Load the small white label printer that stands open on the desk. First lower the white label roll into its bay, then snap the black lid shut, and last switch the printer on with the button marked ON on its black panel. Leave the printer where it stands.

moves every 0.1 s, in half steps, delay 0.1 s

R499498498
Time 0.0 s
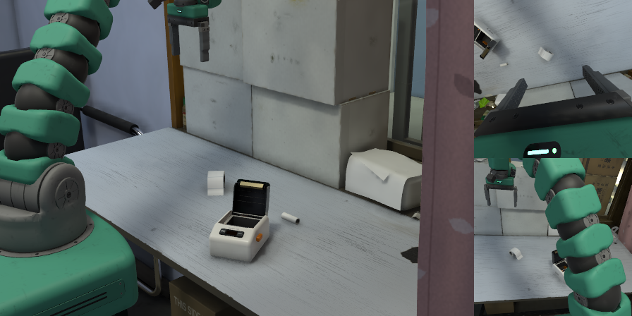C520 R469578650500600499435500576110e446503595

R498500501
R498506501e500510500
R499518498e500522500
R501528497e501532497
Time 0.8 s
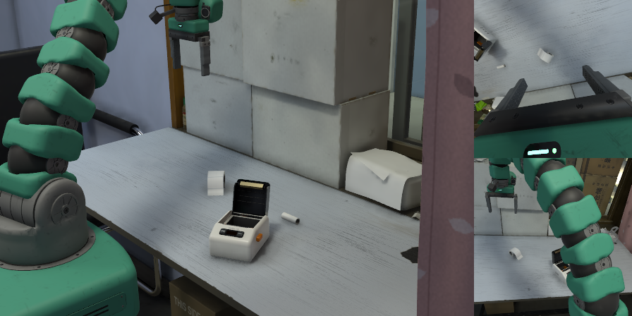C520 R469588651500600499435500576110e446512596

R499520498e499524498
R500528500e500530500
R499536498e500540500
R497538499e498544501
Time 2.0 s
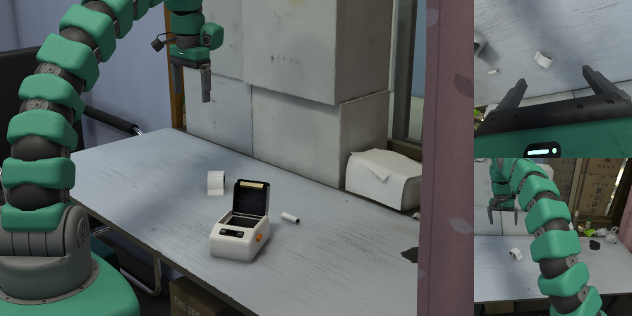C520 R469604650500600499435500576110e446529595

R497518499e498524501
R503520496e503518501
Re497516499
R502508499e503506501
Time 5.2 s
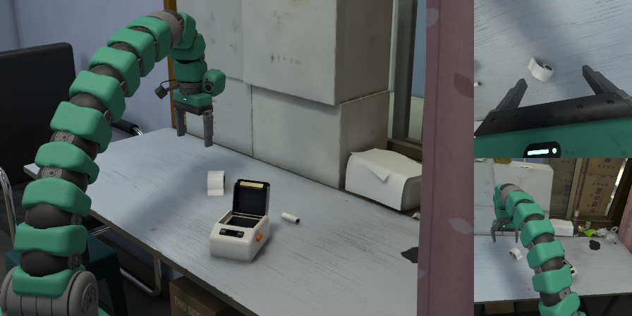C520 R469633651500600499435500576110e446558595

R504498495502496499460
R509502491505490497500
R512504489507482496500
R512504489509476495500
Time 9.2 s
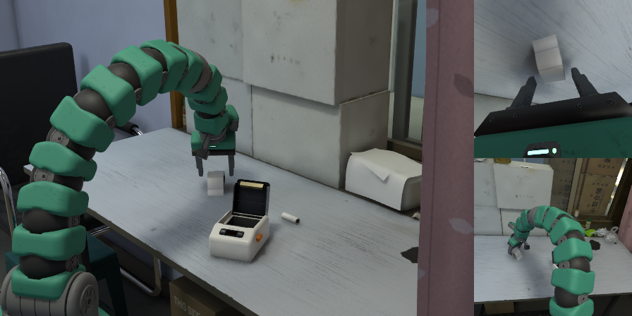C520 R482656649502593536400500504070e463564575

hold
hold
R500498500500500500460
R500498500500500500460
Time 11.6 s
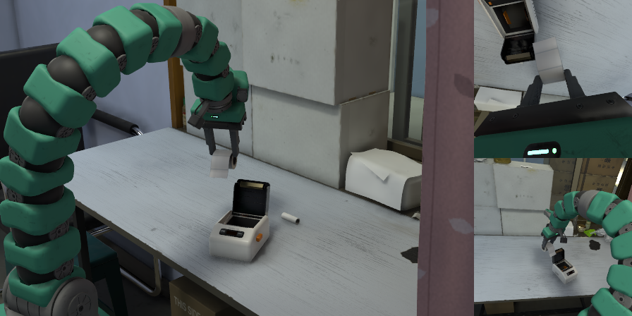C520 R491621589508596528405499531044e456539520

R530514403496512500500
R529540410496510500500
R524558426496506500500
R517562446
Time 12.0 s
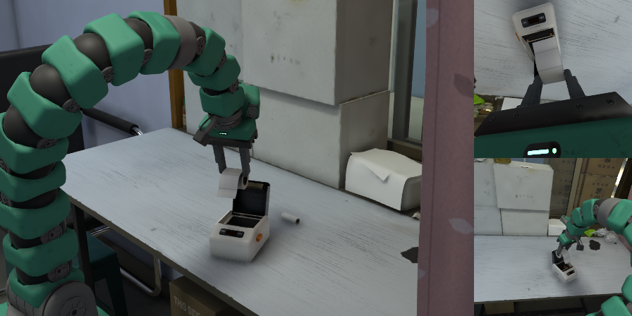C520 R497628570510596525407500537044e457543507

R508554464
R502540483
R502524495
R499510498
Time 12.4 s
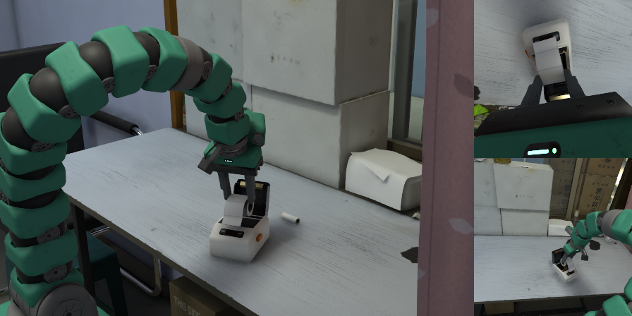C520 R498638565510597524407500538044e459546506

R498502501
hold
hold
hold
hold
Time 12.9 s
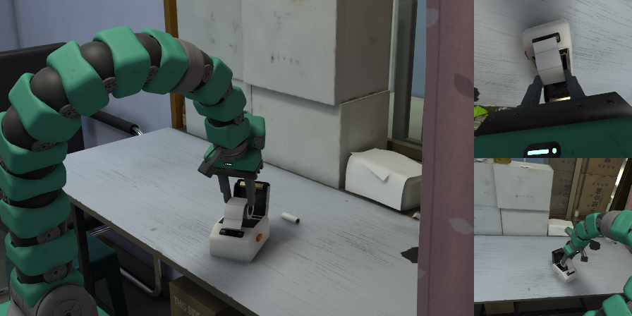C520 R498639565510597524407500538044e459546506

hold
R500512504500500500504
R500524509
R502530512
R504528512
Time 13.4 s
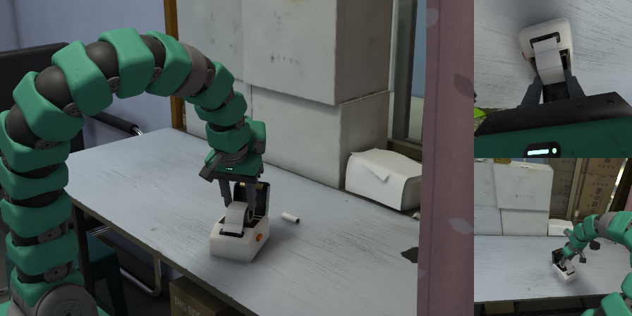C520 R498643567510597524407500538044e461548509

R503528510
R503526505
R502524504
R500522500
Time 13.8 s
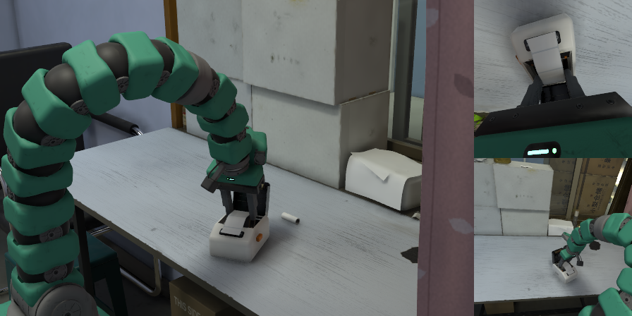C520 R499650569510597524407500538044e464551512

R499520498
R500516500
R500510500
hold
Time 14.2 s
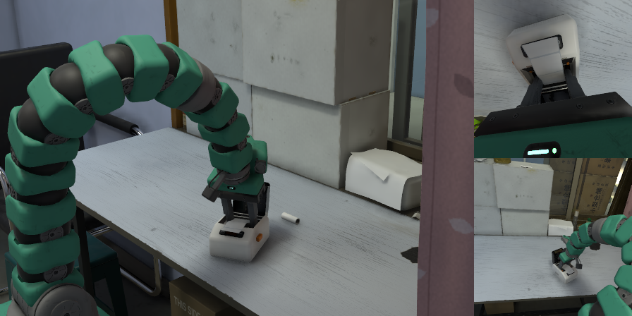C520 R499654569510597524407500538044e465552513

R499500498
hold
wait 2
R500498500500500500510
hold
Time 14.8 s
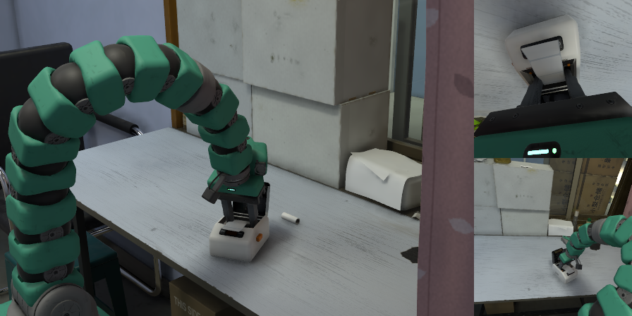C520 R499654569510597524407500538044e465552513

hold
hold
R499490498500500500497
R499478498
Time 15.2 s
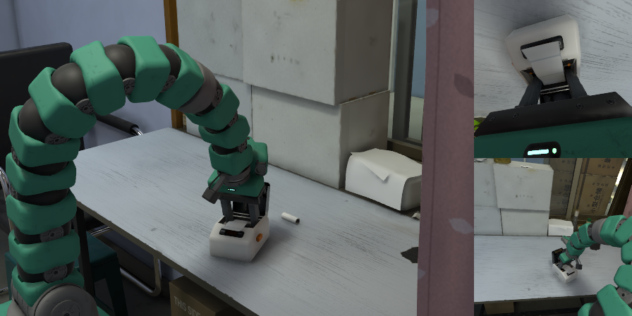C520 R499654569509597524407500538048e465552513

R499460498
R499442498502498499500
R500430504504498498500
R505420513504500498500
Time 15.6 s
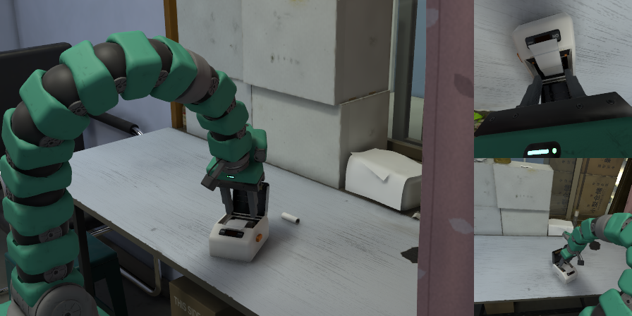C520 R499643569510596525407500537045e462548509

R511420530504500498500e496478500
R519428549504500498500
R527450567504500498500
R531474581504500498500
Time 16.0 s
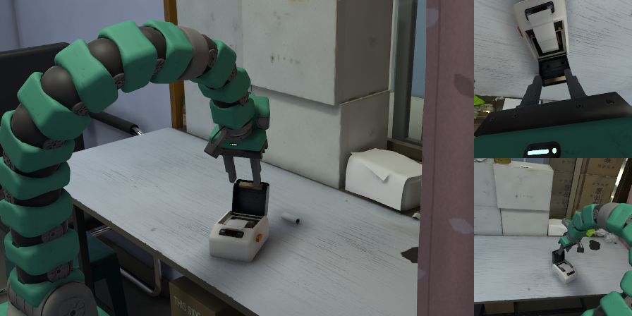C520 R502628578511595528407500537045e462544513

R529502577504500498500
R524528562504500498500
R515538537
R507536517
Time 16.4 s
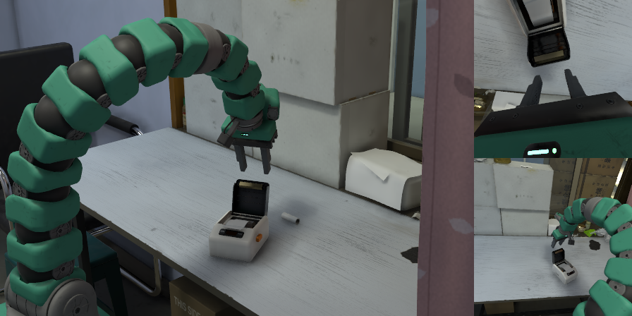C520 R508632591511595529407500537045e468547525

R499526503
R497514499
hold
hold
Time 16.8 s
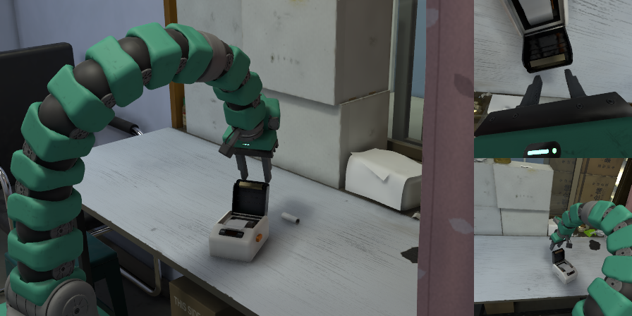C520 R507636591512595530407500537045e469548526

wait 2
R496498488
R489498474
R483496459
R477496449500502500500
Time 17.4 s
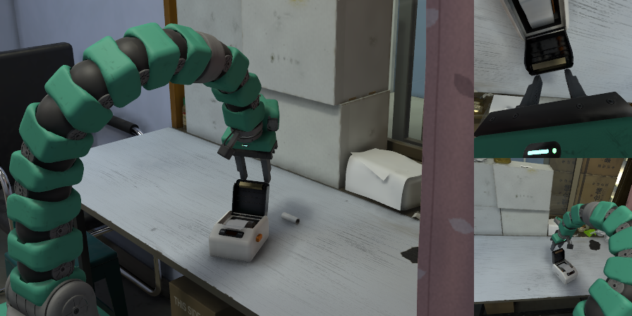C520 R506636588512595530407500537045e467547521

R475498439
R473498435
R473510435
R475520439
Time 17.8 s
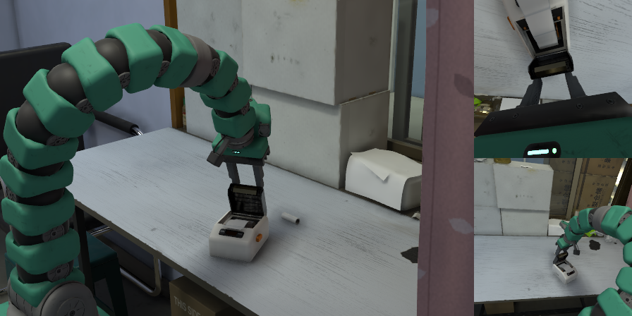C520 R501636575513594530407501538045e461547509

R480528449
R483534459
R490534473
R493528483
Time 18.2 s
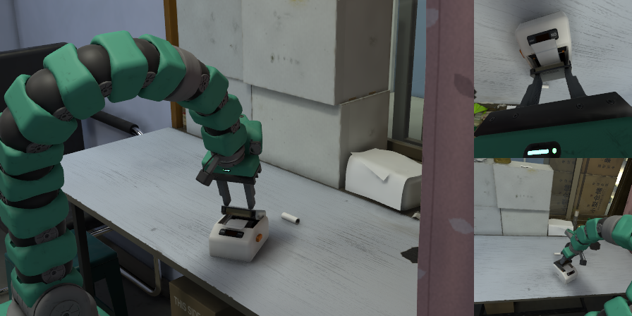C520 R497643565513594530407501538045e459549503

R496522493
R499512498
R500510500
R500508500
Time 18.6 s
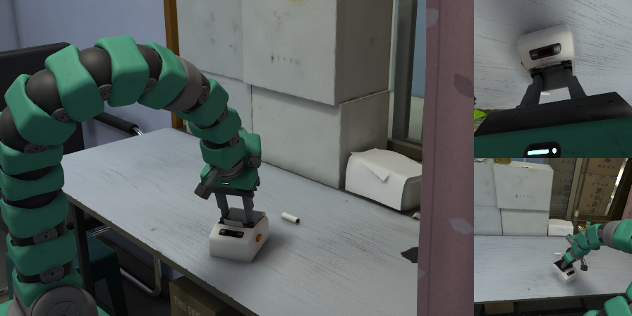C520 R496647564512595530407500538045e459550503

R500510500
R500508500
R498494501
R493478499
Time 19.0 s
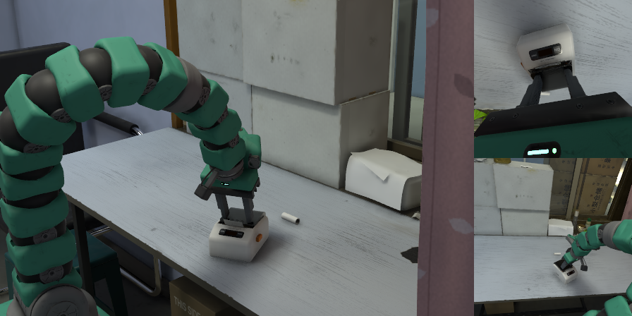C520 R496647564512594530407500538045e459550502

R477462490
R457460478
R440474468498500501500
R437492463496500502500
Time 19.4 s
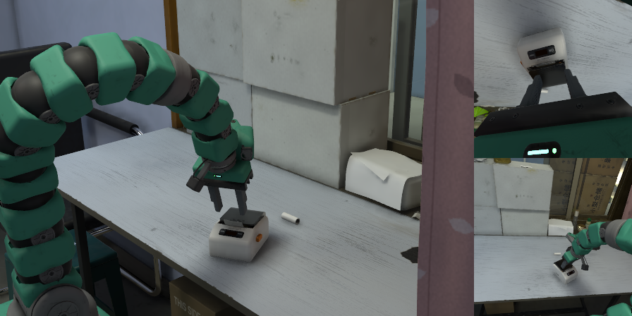C520 R490641561513594530407501538045e450547497

R449510468
R467516477
R485510488
R493504495
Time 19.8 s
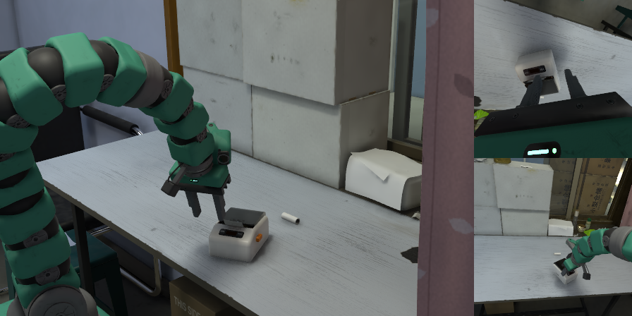C520 R481643555513595529407501538045e443547494

hold
R499500498
hold
hold
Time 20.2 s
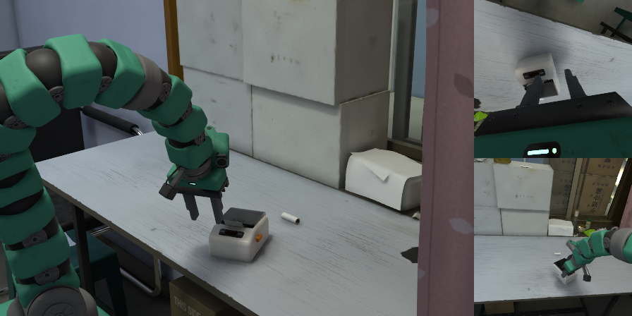C520 R480643555512595529407500538045e444547494

hold
R500506500500498500500
R501514502
R504522507
R506522511
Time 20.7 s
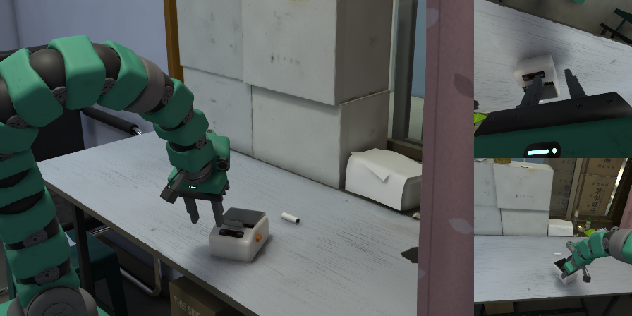C520 R481646556512595529407500537045e445548495

R503520510
R501514506500500500500
R503510505
R504510507
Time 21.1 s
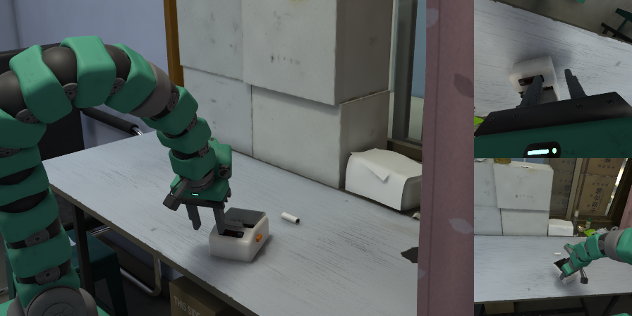C520 R481650557511595529407500537045e448549499

R504510507500500500500
R503510505
R500498500
R497482495
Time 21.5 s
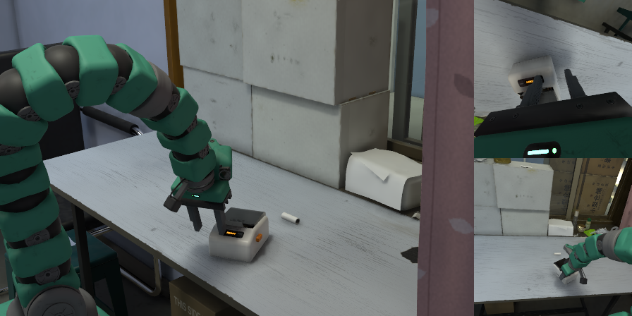C520 R482651557512595528407501537045e448549499

R495466487
R493458483e484496461
R492464484e485498467
R494474489
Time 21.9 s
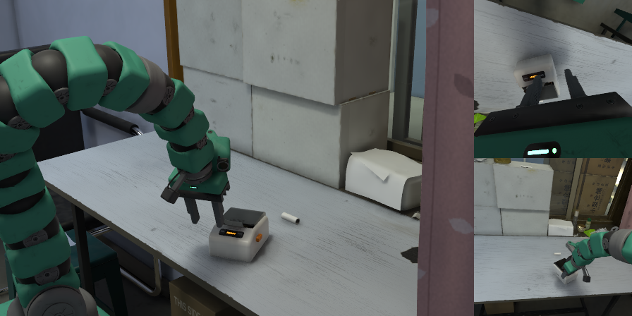C520 R481643554512595529407500537045e444548493

R497488495
hold
hold
hold
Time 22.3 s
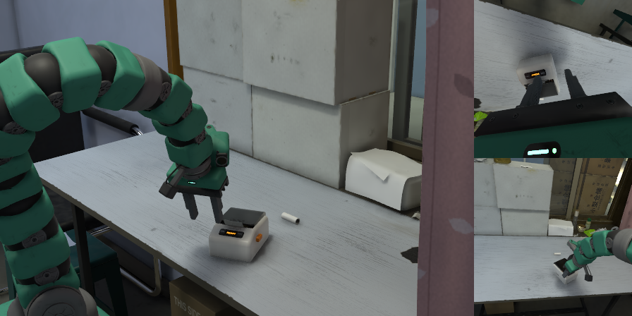C520 R480642554511595529407500537045e444548492

R499480498500500500540
R499460498498500501540
R499436498498500501540
R498420496498500501530
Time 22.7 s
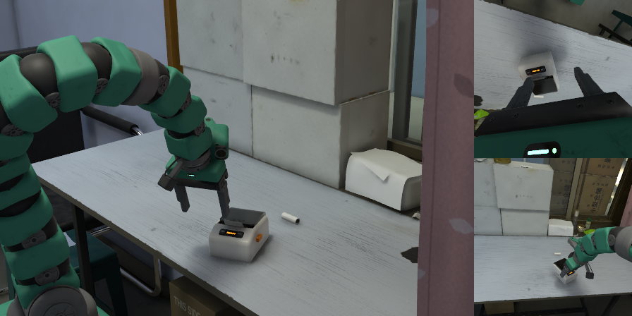C520 R480635553511595528407500537085e442546490

R497412495498500501500
R500412496496500500500
R499430498
R499452498
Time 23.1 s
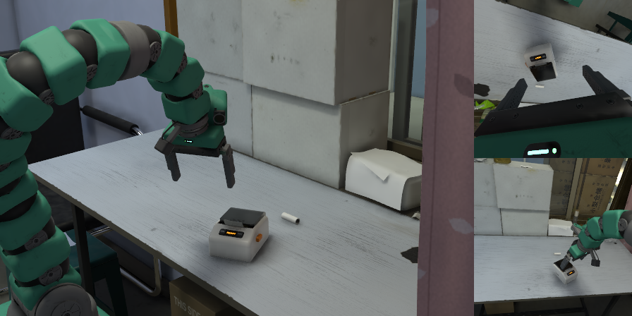C520 R480617552511596526407500537110e438540487

R498476501498500501500
hold
R500498500
hold
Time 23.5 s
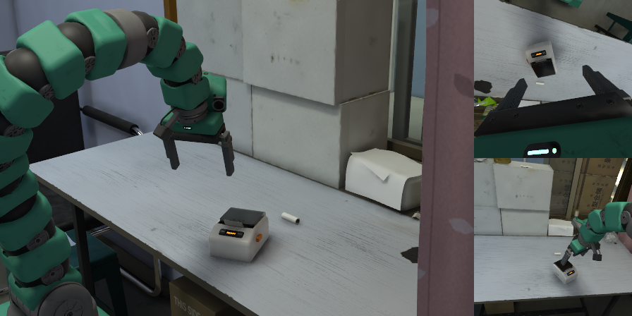C520 R480615553510596526407500537110e438539487

hold
hold
hold
hold
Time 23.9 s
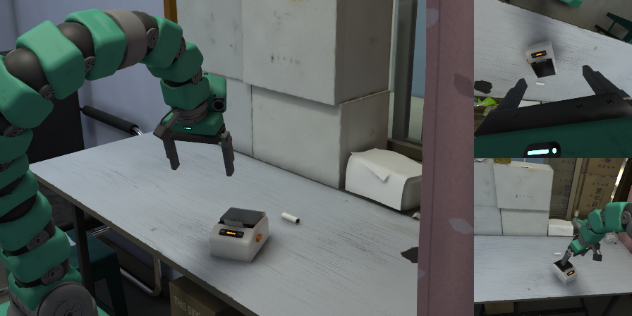C520 R480615552510596526407500537110e438539487

hold
hold
hold
hold
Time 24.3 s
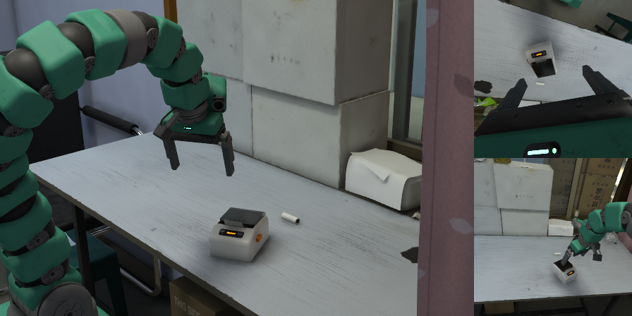C520 R480615552510596526407500537110e438539487

done
